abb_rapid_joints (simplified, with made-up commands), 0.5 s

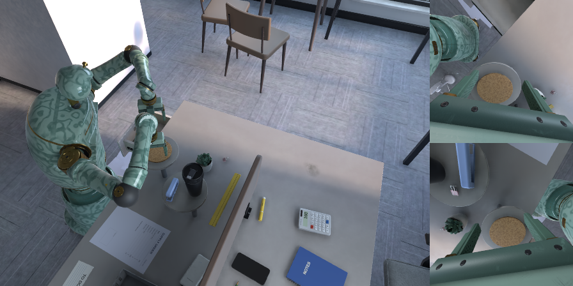R joints 120 50 -77 120 -120 134 118, 445 -209 972, 0 0 -100, -100 6 0, 90. L joints 130 15 -90 100 -104 113 135, 461 7 975, 0 0 -100, 100 -7 0, 90. Torso joints 166. Base. Camera 549 -1045 2053, 13 61 -78, 98 -21 -1
T_ROB_R: MoveAbsJ [119.8,50.4,-76.8,120.4,-120.4,133.7,117.6], v10, fine, tool0;
T_ROB_R: g_MoveTo 90.0;
T_ROB_L: MoveAbsJ [129.9,14.5,-89.6,99.7,-104.2,112.6,134.8], v10, fine, tool0;
T_ROB_L: g_MoveTo 90.1;
Set_torso [166.1];
Set_base [0.0,0.0,0.0];

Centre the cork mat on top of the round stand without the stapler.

Stop;
